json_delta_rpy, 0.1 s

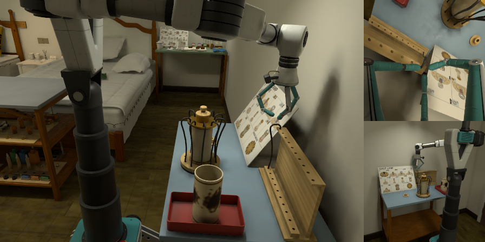R 671 0 218, -1 1 -100, 3 100 1, 22, tips 0 -17 167, 15 9 167, -15 9 167. Base. Camera 338 -847 601, 0 91 -42, 100 2 2

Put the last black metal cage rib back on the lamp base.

{"arm": {"position": {"x": 0.0, "y": 0.3, "z": -1.8}}}
